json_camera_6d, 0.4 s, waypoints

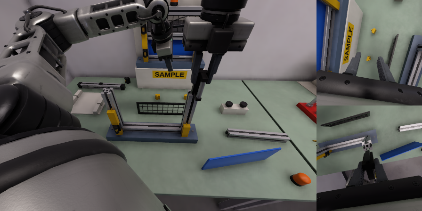R 107 -69 302, 0 71 71, 100 2 -2, 25. L 50 -172 503, 27 43 86, -5 90 -44, 41. Base. Head 42 45. Camera 478, 0 -71 -71
{"right": {"position": [0.107, -0.069, 0.302], "rotation": [0.031, -0.707, 0.706, 1.000, 0.021, -0.024], "gripper": 0.025}, "left": {"position": [0.050, -0.172, 0.503], "rotation": [0.960, -0.075, -0.268, -0.052, 0.898, -0.438], "gripper": 0.041}, "base": [0.000, 0.000, 0.000], "head": [0.740, 0.785]}

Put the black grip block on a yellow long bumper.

{"right": {"position": [0.108, -0.049, 0.323], "rotation": [0.029, -0.704, 0.709, 1.000, 0.019, -0.021], "gripper": 0.000}, "left": {"position": [0.050, -0.172, 0.503], "rotation": [0.961, -0.075, -0.268, -0.052, 0.898, -0.438], "gripper": 0.041}, "base": [0.000, 0.000, 0.000], "head": [0.739, 0.785]}
